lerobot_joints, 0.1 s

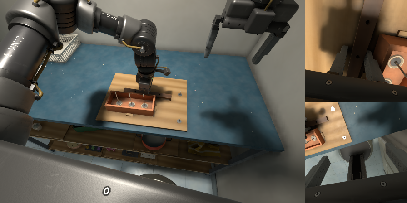R joints 155 7 -137 107 -38 52 -172, 457 -116 329, 0 0 -100, 0 -100 0, 110. L joints 104 14 -120 98 -62 10 84, 526 133 28, 0 0 -100, -100 -3 0, 33. Torso joints 715. Camera 121 16 540, 57 13 -81, 22 -98 0
{"right_j1.pos": 154.8, "right_j2.pos": 7.1, "right_j3.pos": -136.7, "right_j4.pos": 107.0, "right_j5.pos": -37.6, "right_j6.pos": 52.3, "right_j7.pos": -172.4, "right_grip.pos": 100, "left_j1.pos": 103.7, "left_j2.pos": 14.3, "left_j3.pos": -119.8, "left_j4.pos": 97.7, "left_j5.pos": -62.3, "left_j6.pos": 9.6, "left_j7.pos": 84.2, "left_grip.pos": 30, "t1.pos": 714.7}

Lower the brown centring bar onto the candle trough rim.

{"right_j1.pos": 154.8, "right_j2.pos": 7.2, "right_j3.pos": -136.7, "right_j4.pos": 107.0, "right_j5.pos": -37.6, "right_j6.pos": 52.2, "right_j7.pos": -172.5, "right_grip.pos": 100, "left_j1.pos": 103.7, "left_j2.pos": 14.6, "left_j3.pos": -119.7, "left_j4.pos": 97.8, "left_j5.pos": -62.2, "left_j6.pos": 9.6, "left_j7.pos": 84.2, "left_grip.pos": 0, "t1.pos": 714.7}
